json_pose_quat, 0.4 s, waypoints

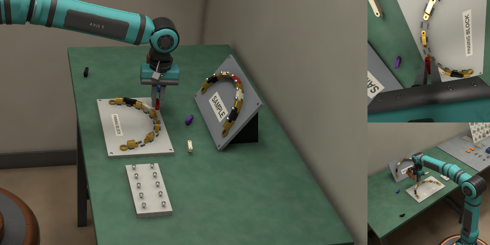R 646 162 73, -1 1 -100, -99 -17 0, 10. Camera 738 -1436 1027, 0 84 -54, 99 6 9
{"arm": {"position": [0.646, 0.162, 0.073], "rotation": [0.001, -0.766, 0.643, 0.005], "gripper": 0.010}}

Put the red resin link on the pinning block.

{"arm": {"position": [0.660, 0.145, 0.047], "rotation": [-0.001, -0.798, 0.602, 0.002], "gripper": 0.000}}
